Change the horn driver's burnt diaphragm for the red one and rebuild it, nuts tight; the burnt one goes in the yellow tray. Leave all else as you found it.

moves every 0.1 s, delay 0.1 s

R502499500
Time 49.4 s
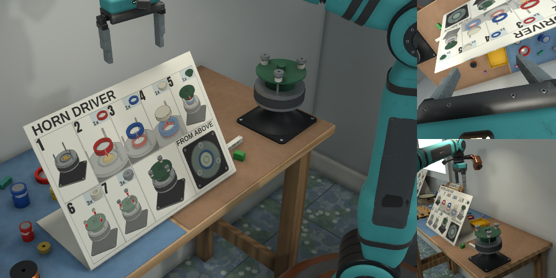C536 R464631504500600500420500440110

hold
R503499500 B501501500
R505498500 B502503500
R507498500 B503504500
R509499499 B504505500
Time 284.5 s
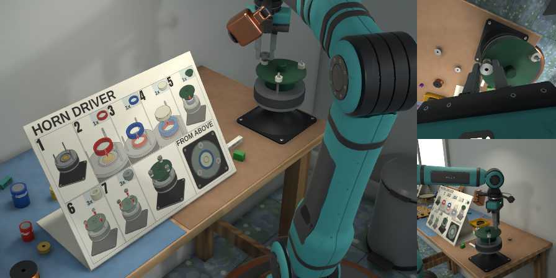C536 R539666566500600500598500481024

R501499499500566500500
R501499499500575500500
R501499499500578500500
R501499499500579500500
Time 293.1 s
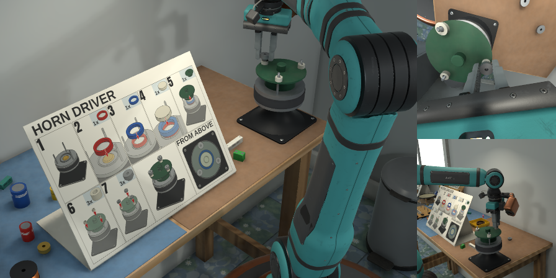C536 R539666566499600500409499541023

R501499499500579499500
R501499499500578499500
R501499499500578500500
R501499499500578500500
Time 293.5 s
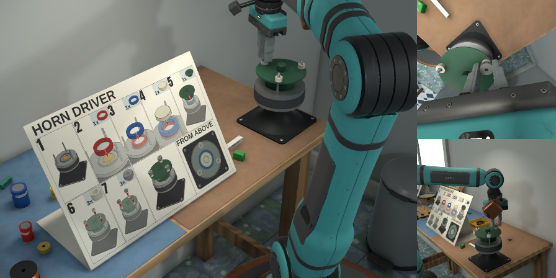C536 R539666566500600500480499598023

R501499499500578500500
R501499499500578500500
R501499499500576500500
R501499499500561500500
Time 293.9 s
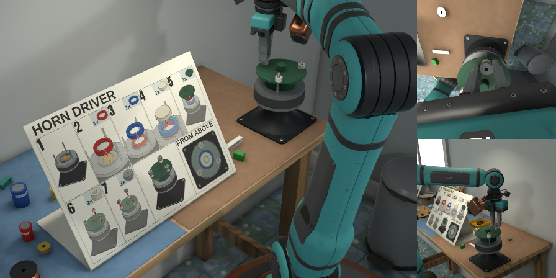C536 R539666566500600500550500586023

R501499499500543500510
R501499499500524500500
hold
hold
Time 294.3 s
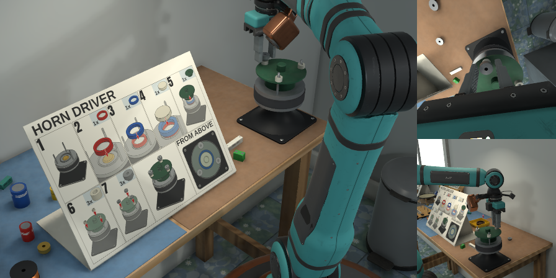C536 R539666566500600500584500554033

R500499499500497500500
R500499499500477500500
R500499499500454500500
R500499499500436500500
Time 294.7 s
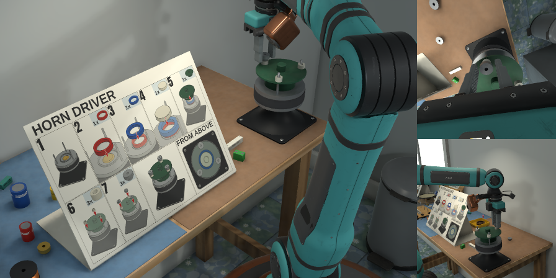C536 R539666566500600500579500562033

R500499499500426500500
R501499499500423500500
R501499499500422500500
R501499499500422500500
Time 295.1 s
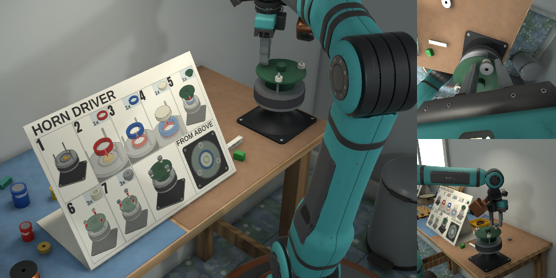C536 R539666566500600500514500599033

R500499499500422500500
R500499499500422500500
R500499499500422500500
R500499499500421500500
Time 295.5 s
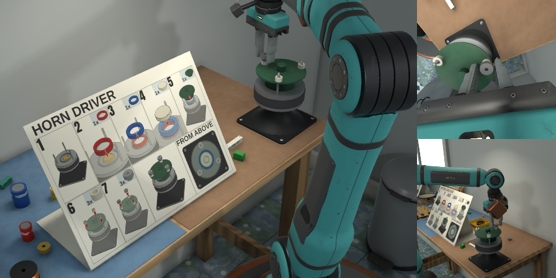C536 R539666566500600499429500570033

R501499499500421500500
R501499499500421500500
R501499499500422501500
R500499499500422501500
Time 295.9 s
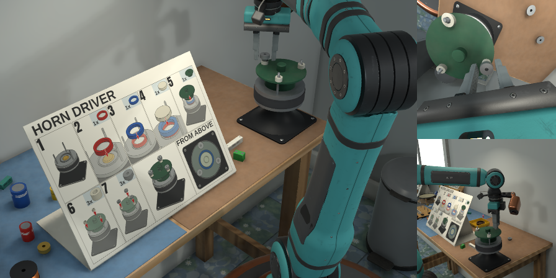C536 R539666566500600499400501504033

R500499499500422501500
R500499499500422501500
R501499499500422501500
R501499499500422501500
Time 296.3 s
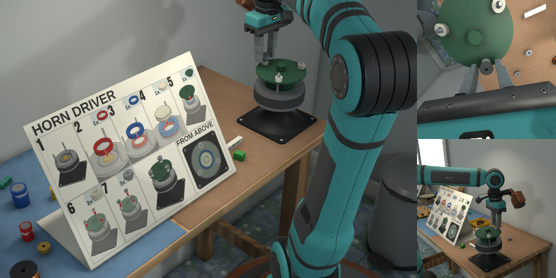C536 R539666566500600499438500422033

R501499499500422501500
R500499499500421500500
R500499500500421500500
R500499500500421500500
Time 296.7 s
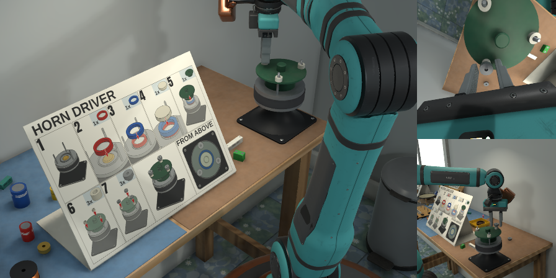C536 R539666566500600500506500400033

R501499500499422500500
R501499499499422500500
R501499499499425500500
R500499499500439500500
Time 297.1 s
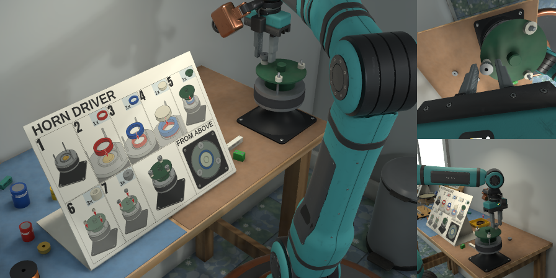C536 R539666566500600500578500438033

R500499499500457500500
R500499499500476500500
hold
hold
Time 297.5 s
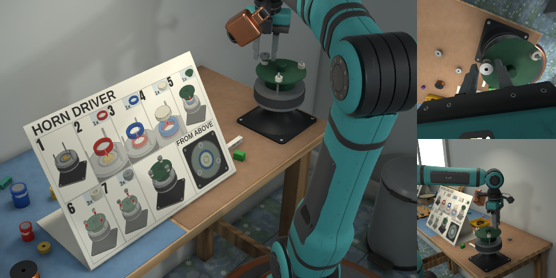C536 R539666566500600500598500480033

R501499499500499500479
hold
hold
hold
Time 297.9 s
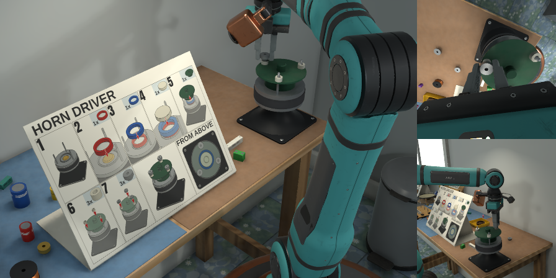C536 R539666566500600500598500482024

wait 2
R501499499500524500500
R501499499500547500500
R501499499500566500500
R501499499500574500500
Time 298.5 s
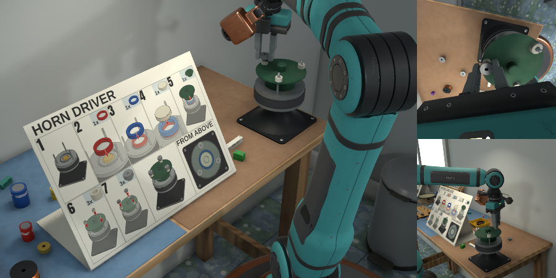C536 R539666566500600500586500448024

R501499499500577500500
R501499499500579500500
R501499499500579500500
R501499499500579500500
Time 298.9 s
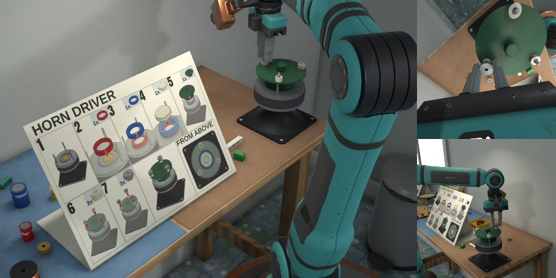C536 R539666566500600500531500405024

R501499499500579500500
R501499499500579500500
R501499499500579500500
R501499499500579500500
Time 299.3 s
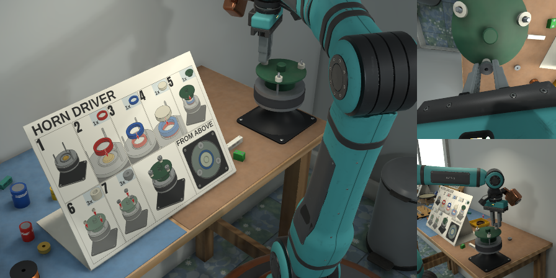C536 R539666566500600500450500414024

R501499499500579500500
R501499499500579500500
R501499499500579500500
R501499499500579500500
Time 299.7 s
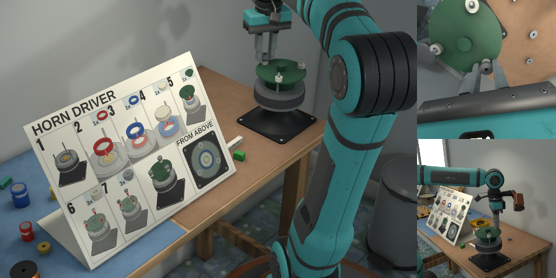C536 R539666566499600500402499480024

R501499499500578500500
R501499499500578500500
R501499499500578500500
R501499499500579500500
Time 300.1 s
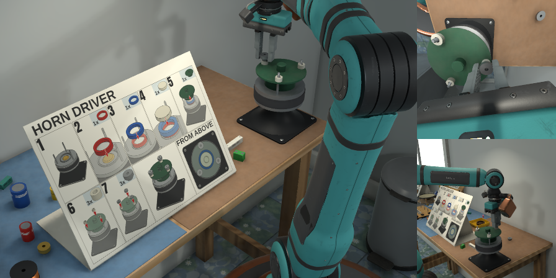C536 R539666566500600500420500559024

R501499499500579500500
R501499499500579500500
R501499499500578500500
R501499499500578500500
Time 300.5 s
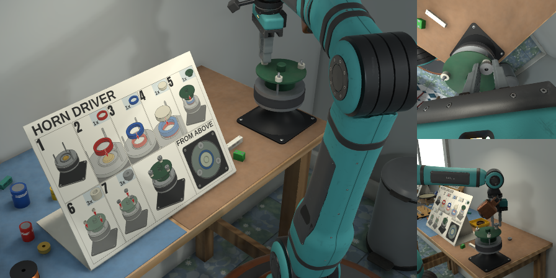C536 R539666566500600500491500600024

R501499499500578500500
R501499499500575500500
R501499499500561500500
R501499499500543500510
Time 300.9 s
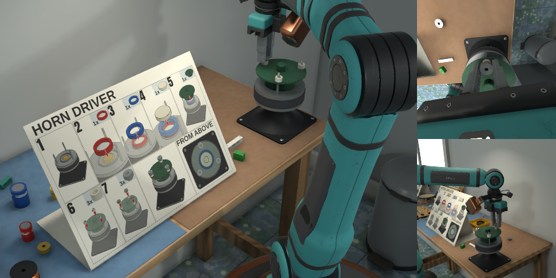C536 R539666566500600500572500569024

R501499499500524500500
hold
hold
R500499500500498500500
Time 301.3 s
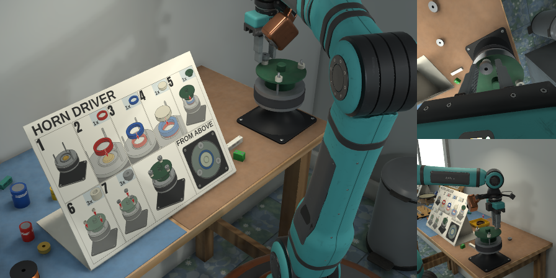C536 R539666566500600500585500553034

R500499499500479500500
R500499499500457500500
R500499499500440500500
R500499499500431500500
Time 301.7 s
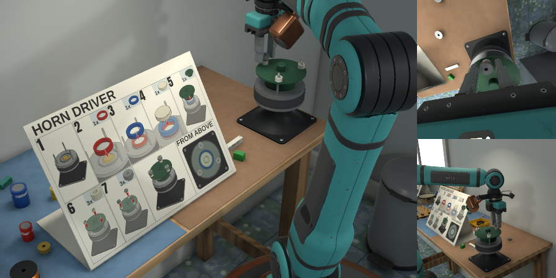C536 R539666566500600500569500572034

R500499499500429500500
R500499499500428500500
R501499499500427500500
R501499499500427500500
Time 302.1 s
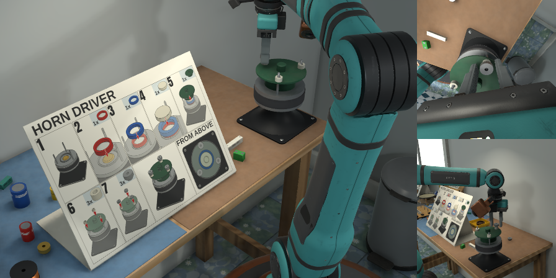C536 R539666566500600500491500600034

R501499499501427500500
R500499499501427500500
R500499499501427500500
R500499499500427500500
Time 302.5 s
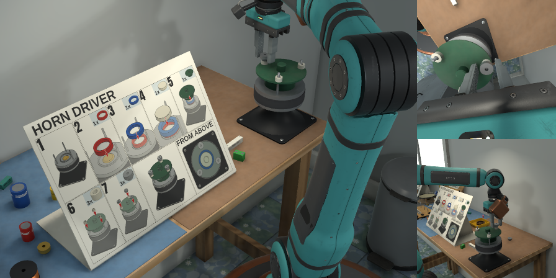C536 R539666566500600500430500572034

R501499499500427500500
R501499499500428500500
R501499499500428500500
R500499499500430501500
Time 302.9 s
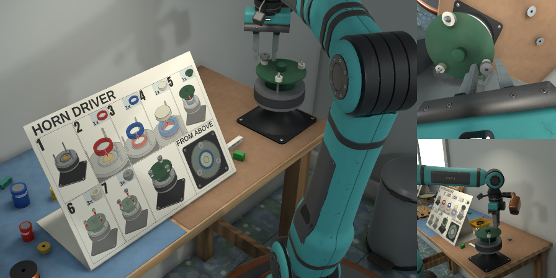C536 R539666566500600500400500502034

R500499499500443501500
R500499499500460501500
R501499499500477500500
hold
